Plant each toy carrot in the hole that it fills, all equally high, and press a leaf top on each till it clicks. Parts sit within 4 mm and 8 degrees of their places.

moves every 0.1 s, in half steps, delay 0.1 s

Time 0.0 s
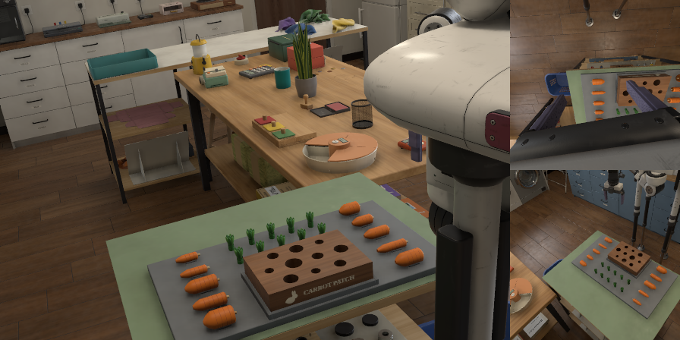C524 R574618516499600500414500449110e646580464

hold
R488500499500510500500e497500510
R471500496500524500482e491500526
R441500492500548500500e478488543
R411500487500574500500e464486573
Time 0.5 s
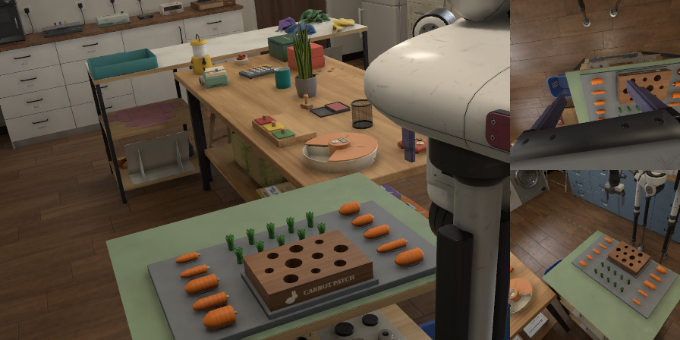C524 R569618516499600500407499464110e644579469

R390500484500592500500e448492601
R383500484500596500460e438504616
R385502485500598500460e427502610
R384500482502600501472e416490597
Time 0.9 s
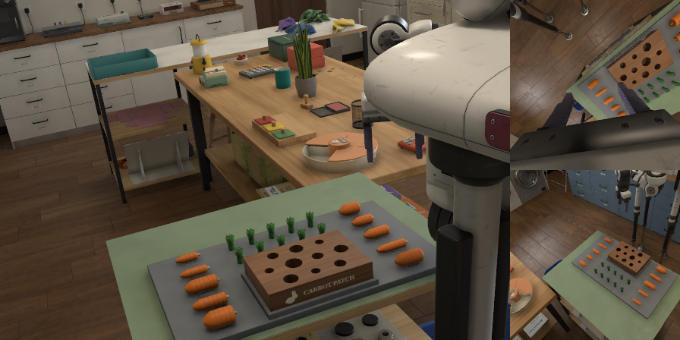C524 R546618513500600500404500528066e631578490

R381500483502602501500e407476583
R381502483502600501500e401468571
R385506485502598501500e395486572
R403508486502582501500e408506564
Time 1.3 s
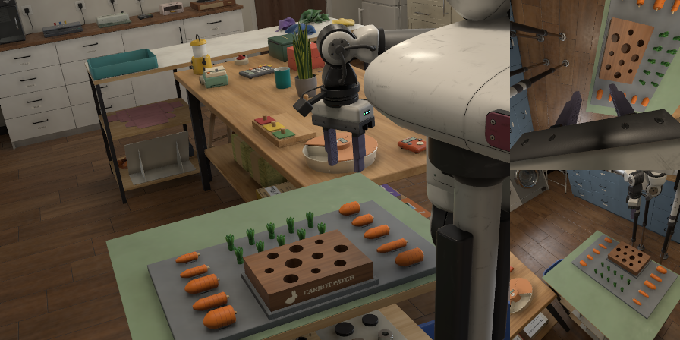C524 R522619509501600500444500583052e611573506

R440508491500552503500e440518545
R472504497500526503500e475512521
Re494506508
R500500500500502500500
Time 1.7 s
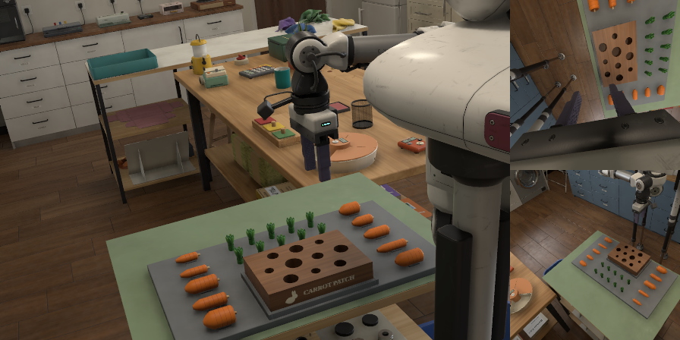C524 R514620508500600500466500594052e603575512

hold
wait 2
B500498500
B501491500
B502481500
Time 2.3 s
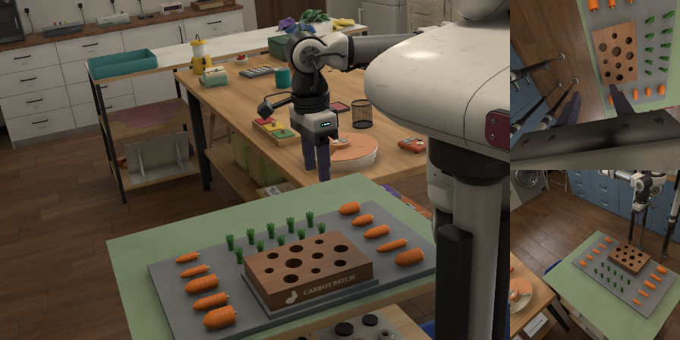C524 R514620508500600500466500594052e604575513

B502472500
B502469499
B502473499
B502482500
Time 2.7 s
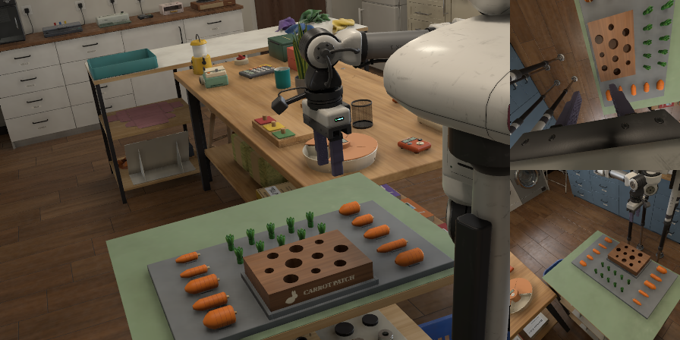C524 R524620515500600500466500594052e614575519

R496500499
hold
hold
hold
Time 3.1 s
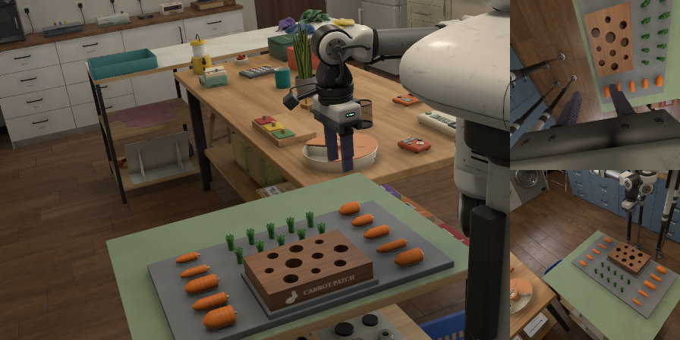C524 R526620516500600500466500594052e615575520

hold
hold
hold
R494500498499500502500e494510508
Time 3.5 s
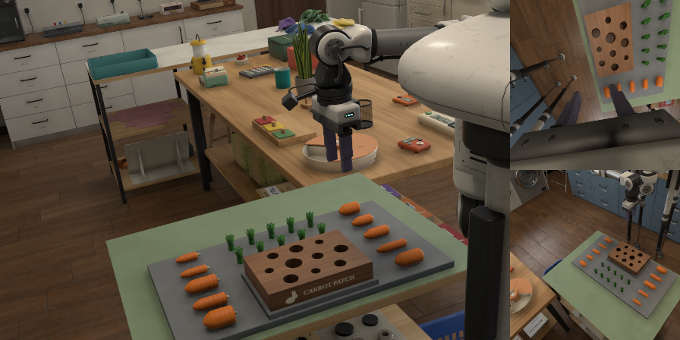C524 R525620516500600500466500594052e615575520

R484500495499500504500e487522518
R463506490496500509500e473536530
R443514486495500514500e466536532
R424534482493500520500e459534532
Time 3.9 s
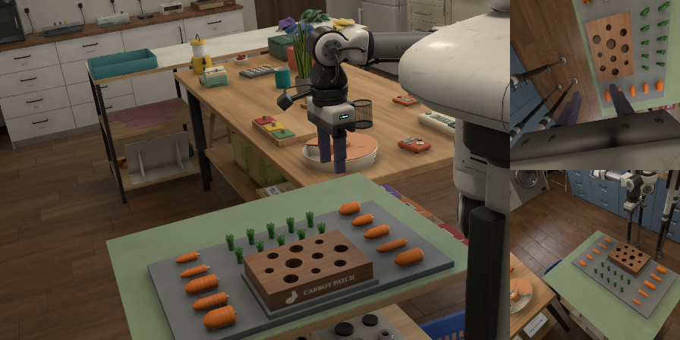C524 R519621515494600498466500594052e610581525

R412556478493500522500
R406580476490500525500
R404598475491498526500
R404610475491498526500
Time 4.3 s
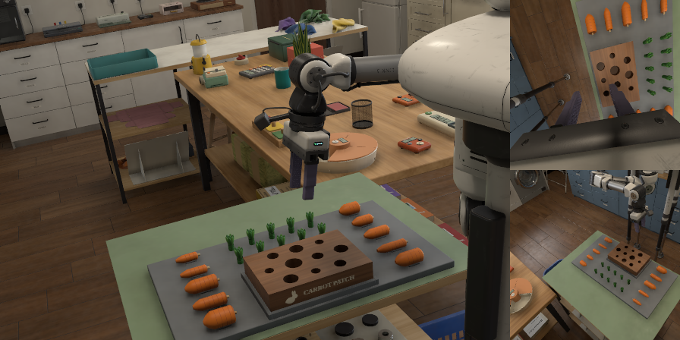C524 R501636511479597492466500594052e601590532

R404614475491500526500
R404610475490500527500
R404604475490500527500
R406594476491500526500
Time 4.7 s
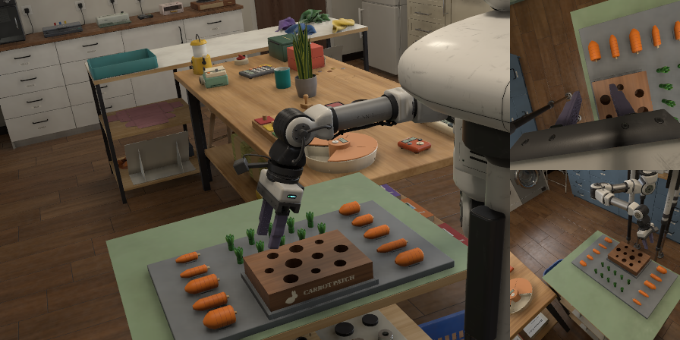C524 R481658506463592486466501594052e591606537

R412584478492500524500
R427570481495500521500
R443556486495500516500
R466538492497500510500
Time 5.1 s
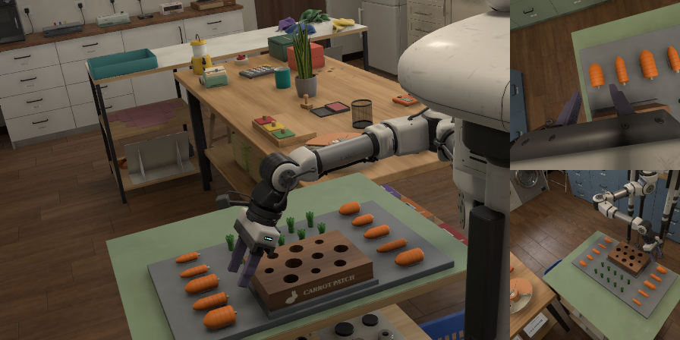C524 R466672502451585482465500594052e582619539

R485522497
R496510499
hold
hold
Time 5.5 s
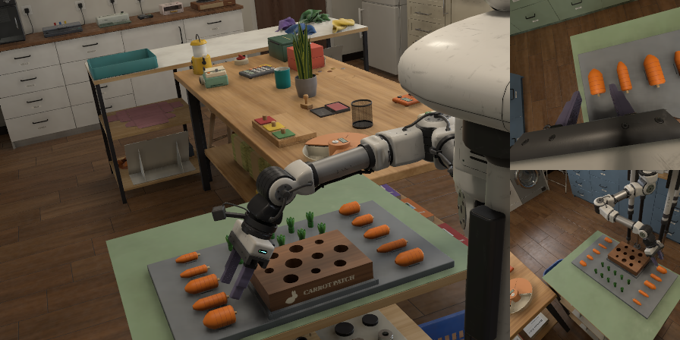C524 R464675501449584482465500594052e580621539

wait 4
R494514498
R490528497499500502500
R484544495
R485552497
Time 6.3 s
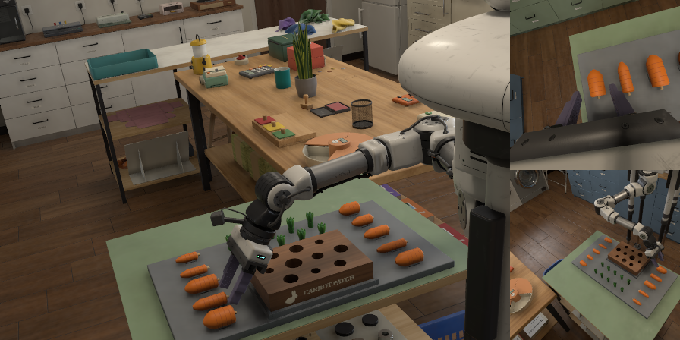C524 R462680501449584481465500594052e579624538

R489554495
R497548498
R500534500
R500520500500500500480
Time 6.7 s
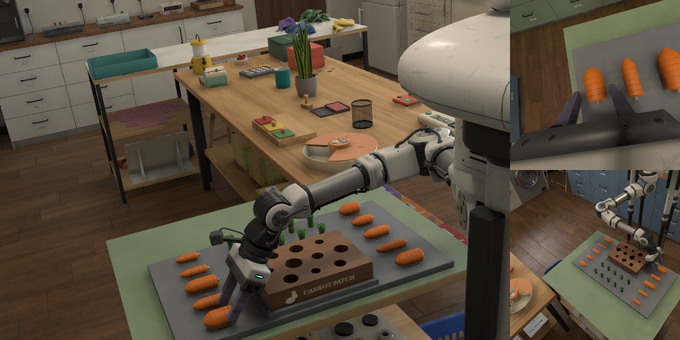C524 R461690500449584481465500594052e577629538

R500510500
hold
hold
hold
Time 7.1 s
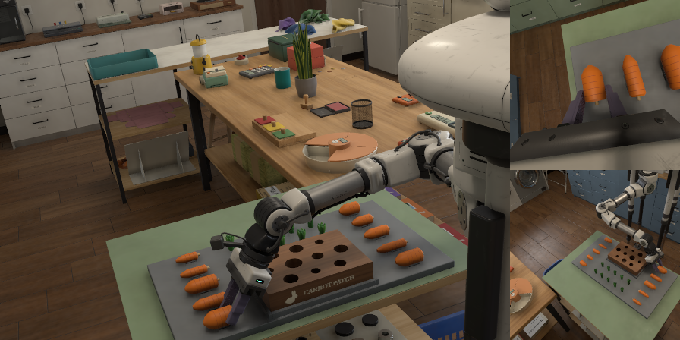C524 R461691500449584481465500594036e577630538

hold
R500500500500500500493
R500500500500500500504
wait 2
R500486500
R499466502
R500432503498504499500
R505406504494510498500
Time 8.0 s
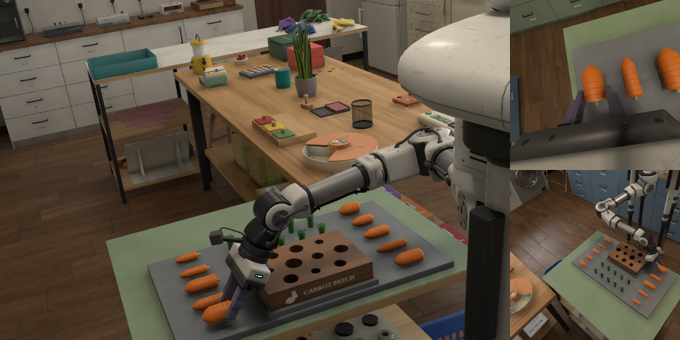C524 R461685501449584481466501594037e577627538

R511394508484524498500
R519398514472538497500
R528424523458558494500
R536452529446574493500
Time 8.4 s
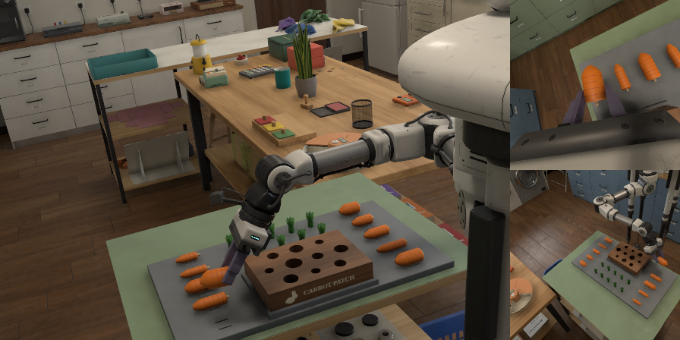C524 R464665503446582480491518598037e584620538

R541480532435584490500
R545492533428588490500
R546500536423588486500
R546502536421588487500
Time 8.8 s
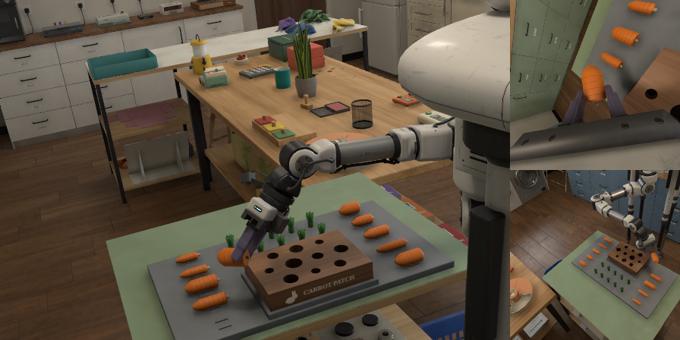C524 R473662510438575477546559567037e599626535

R546502536419586485500e570542472
R546500536417584484500e570540469
R546500536416580483500
R546500536414578482500
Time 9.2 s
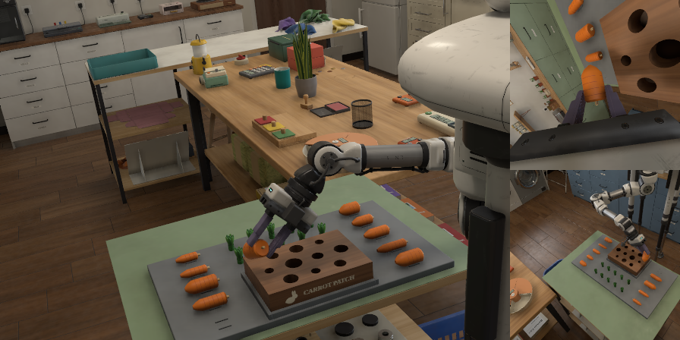C524 R483662518431567474571570491037e613633529

R546500536411576482500
R544500537411572482500
R541502535416566483500
R538504530423558483500
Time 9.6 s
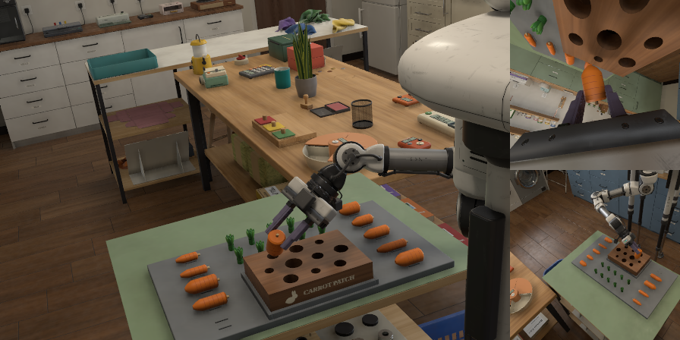C524 R492662525424559472555534424037e625637522

R531510522438544487500e529512477
R521514518455530490500e520516483
R513516509475516494500
R505510504488508496500
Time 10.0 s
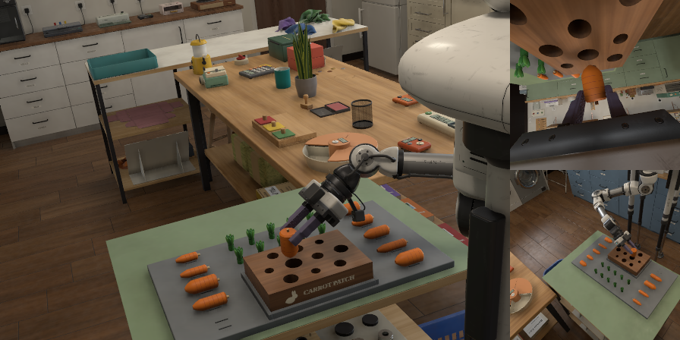C524 R497665528422555471536502407037e629639519

hold
hold
hold
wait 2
R502506501
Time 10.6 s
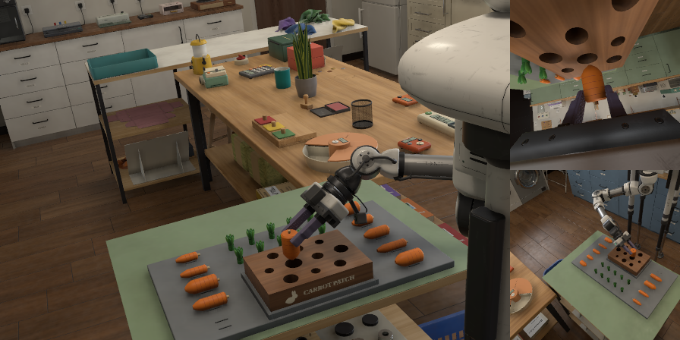C524 R497665528422555471535500406037e629639519

R503514502
R503526502500500503500
R503534502
R502538501
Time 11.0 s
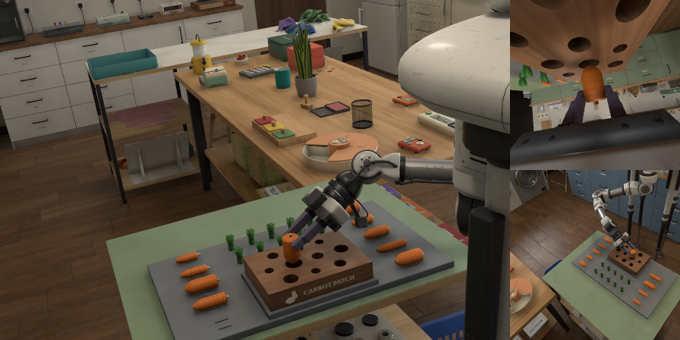C524 R497670529421554471535501406037e630642517

R500536503
R500532500501500498500
R500526500501500498511
R500518500
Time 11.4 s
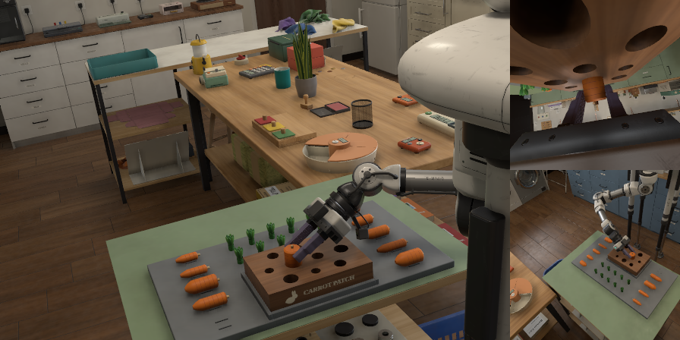C524 R497677529421554471535501406037e629645516

R500510500
hold
hold
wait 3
R500488500
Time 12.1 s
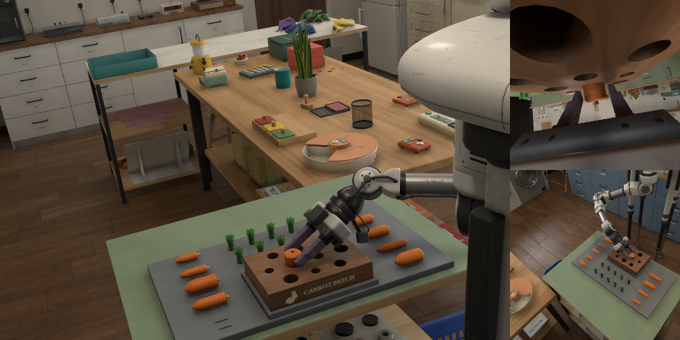C524 R497678529421555471535501406048e629645516

R500474500
R496458499508496503500
R490452497516488505500
R481462496534476508500e481486519
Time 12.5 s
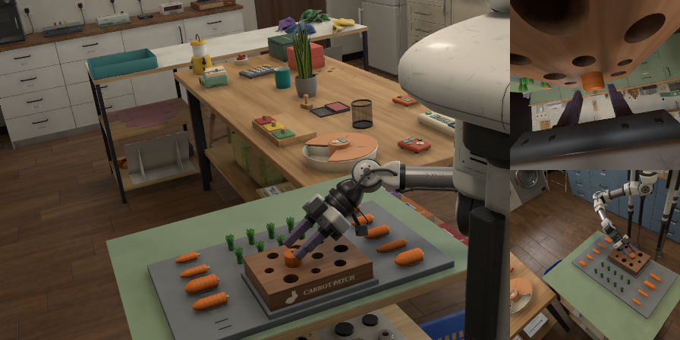C524 R497671529421555471538506408048e629642518

R473478493550464509497e472494522
R464492488568450512500
R457498488578442515500
R452500487584434517500
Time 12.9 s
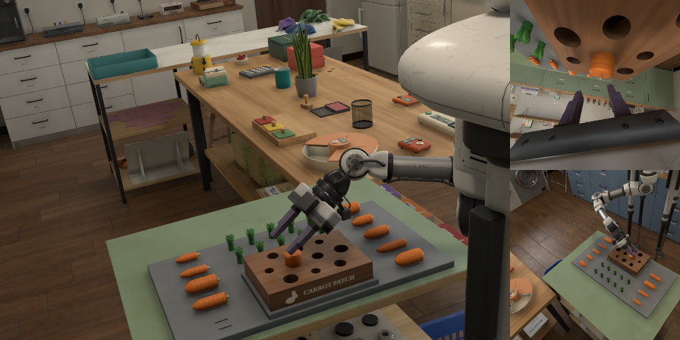C524 R490668527426561472562545435045e621640523

R452500487586430518497
R452500487586426518500
R452500487584422517500
R451500486583420516500
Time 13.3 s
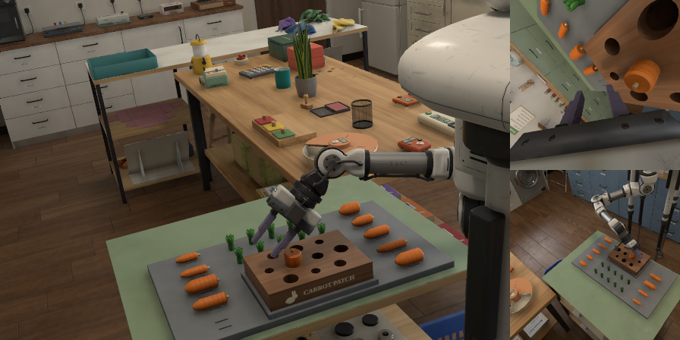C524 R480668524432569475570571507042e610636530

R452500487579420513500
R453500486577418514500
R452500487575416513500
R451500486572414513500
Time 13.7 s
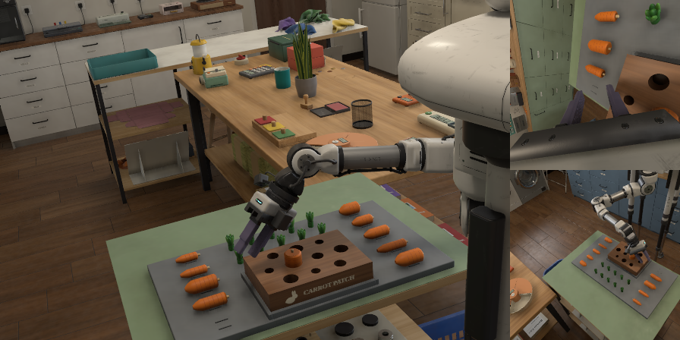C524 R470668522439576477538553576042e596631536

R452502487571414512500
R457512488563418509500
R463524490554428507500
R470536493540444507500
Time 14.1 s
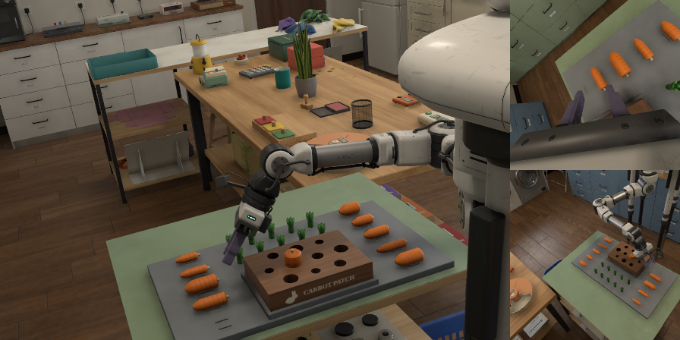C524 R461670519447582480485514598042e583626538

R481540496528460506500
R490532497516478502500
R495518496507490500500
R498506499
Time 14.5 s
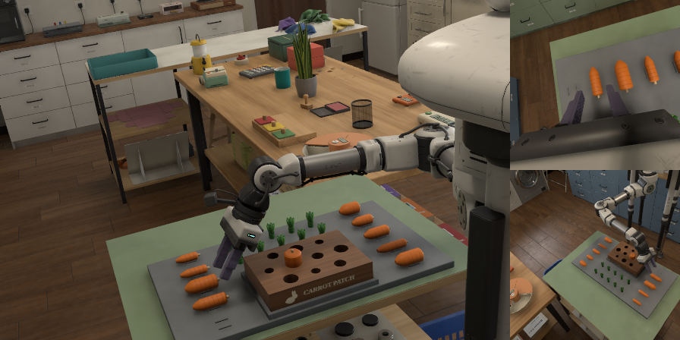C524 R458676518449584481466500594042e579627538

hold
hold
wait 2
R496512499
R492526497
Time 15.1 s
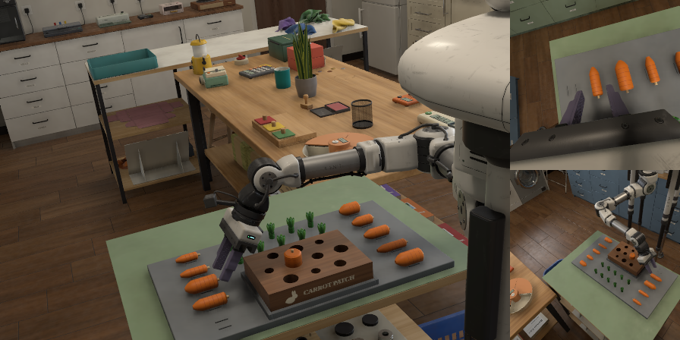C524 R458677518449584481466500594042e578628538

R489544495
R488552496
R492554497
R498548499
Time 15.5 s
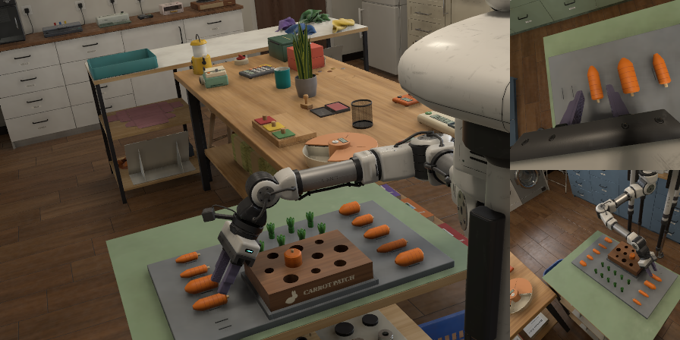C524 R456687517449584481466500594042e576633537

R500534500
R500520500500500500479
R500508500
R502504501
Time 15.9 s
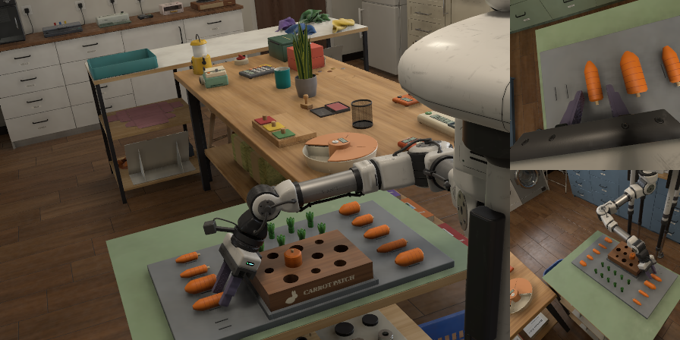C524 R456692517449584481466500594037e576635537

hold
R500502500
hold
R500502500500500500493
R500502500500500500504
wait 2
R500488500
R500470500
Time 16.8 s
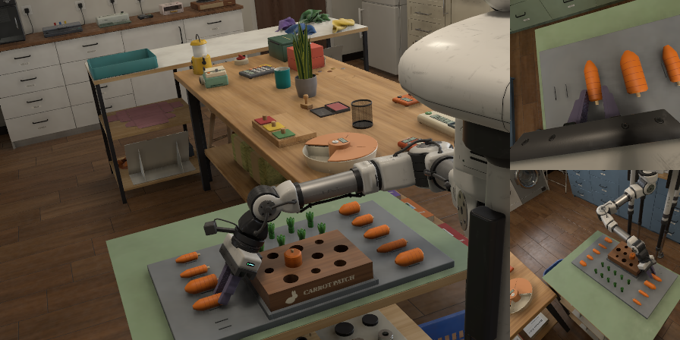C524 R456692517449584481466500594025e576635537

R500438500
R502414501496506499500
R508396506485518497500
R515394511474532496500
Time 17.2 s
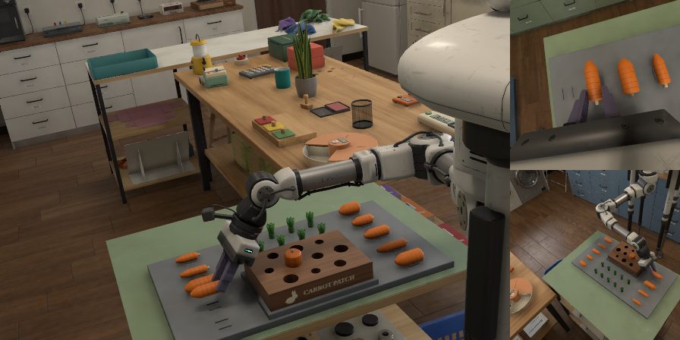C524 R456679518449584481468502595025e577627538

R523406517459548492500e530480502
R529426521447564488500
R533456526436574486500
R537480527430580484500
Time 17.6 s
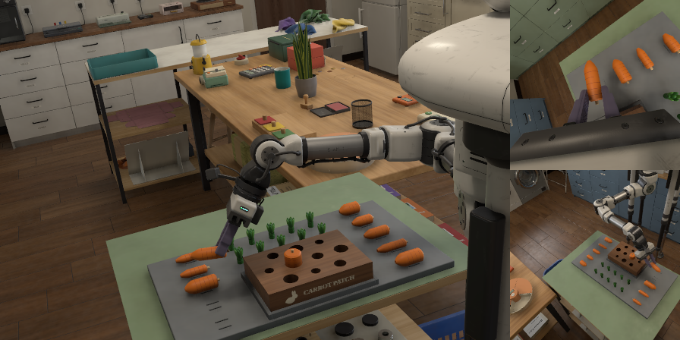C524 R461661521446580475505532594025e585624538

R539498528425582480500
R539500528423580476500
R539502528420578474500
R540500527420576471500
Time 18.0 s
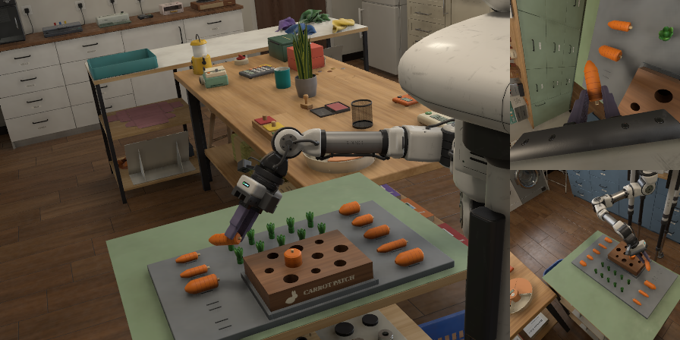C524 R469660527440573467555567549025e595628536

R542500528420574471500
R539500528419572468500
R540502529419568465500
R539502528417564464500
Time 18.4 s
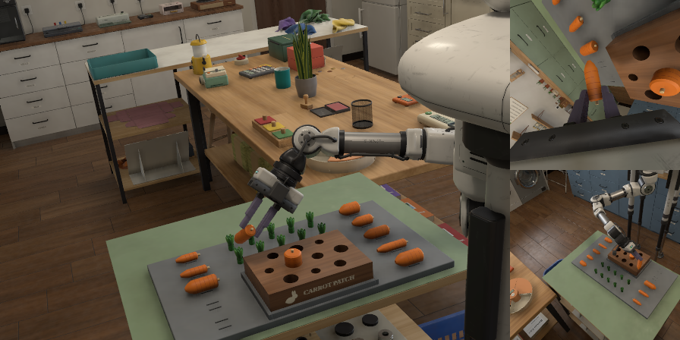C524 R477660532435565460576560476025e604629534

R537502527422560465500e530502490
R532504524429552468500
R527512517443540473500
R518516513460528481500
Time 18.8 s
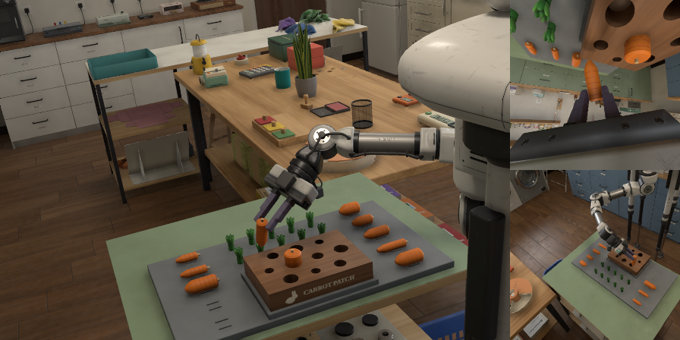C524 R485661538432557453565517426025e609629532

R510514507477516488500
R505508504
hold
R500500500500500500500
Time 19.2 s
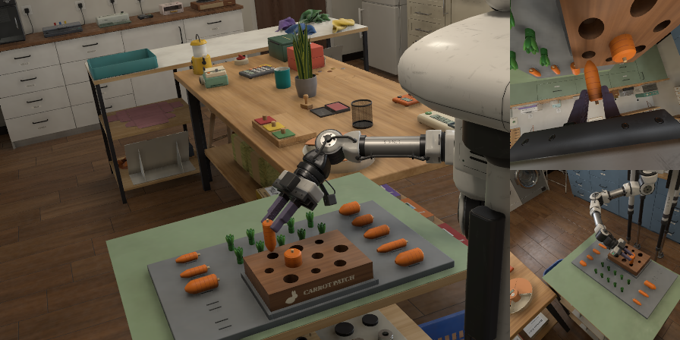C524 R487663539431554452558500418025e610629531

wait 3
R501506498
R501512498499500502500
R501524498
R500532500499500502500
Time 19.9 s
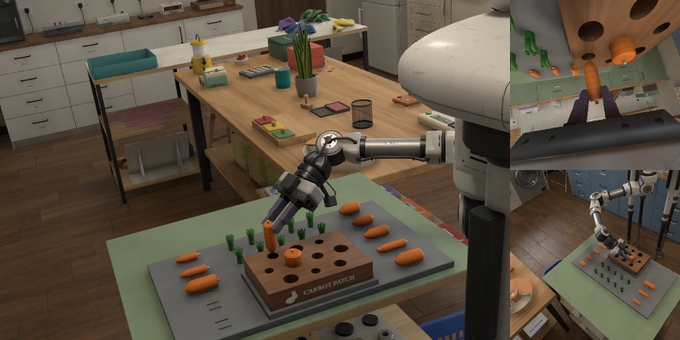C524 R487664539431554452558500418025e610631531

R500536500
R500536500
R500534500
R500532500
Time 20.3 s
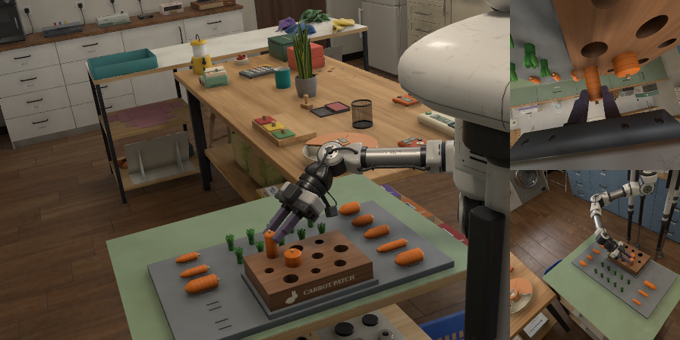C524 R487672539431553451558500418025e610635530

R500528500
R500524500500500500511
R500514500
R500506500
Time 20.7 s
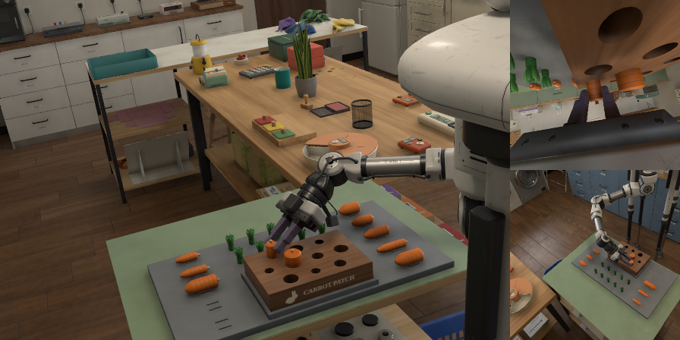C524 R487677539431553451558500418025e610637530

hold
hold
hold
hold
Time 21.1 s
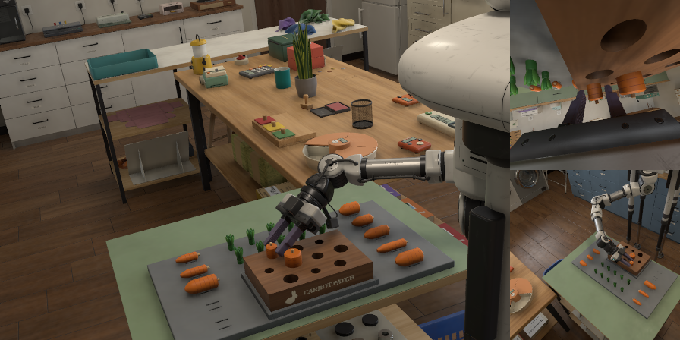C524 R487677539431553451558500418036e610637530

hold
R498486499505496504500
R493470500514492508500
R484450498532480514500
R475442497551466522500
R464452496569450531500
